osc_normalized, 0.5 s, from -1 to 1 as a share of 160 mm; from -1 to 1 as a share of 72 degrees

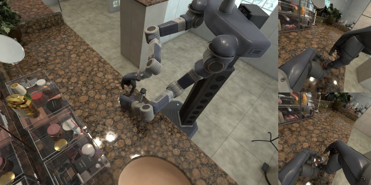R 495 196 70, 14 22 -96, 85 -53 0, 24, tips 14 20 124, 15 74 125, 6 44 72, -10 40 62, -22 40 57. L 494 201 25, -4 -83 -56, -100 5 0, 11, tips 16 -28 125, 15 -64 125, 7 -45 63, -10 -43 56, -22 -42 51. Camera 486 788 787, -7 -62 -78, -100 1 8

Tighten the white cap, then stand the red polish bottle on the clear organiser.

[-0.055, -0.116, 0.276, 0.031, -0.016, 0.083, 0.52, 0.000, 0.000, 0.000, 0.000, 0.000, 0.000, 0.000, -0.001, 0.006, 0.001, -0.002, 0.015, -0.001, 0.002, 0.008, -0.005, 0.002, 0.037, 0.000, 0.000, 0.000, 1.00, 0.000, 0.000, 0.000, 0.000, 0.000, 0.000, 0.000, 0.000, 0.000, 0.000, 0.000, 0.000, 0.000, 0.000, 0.000]
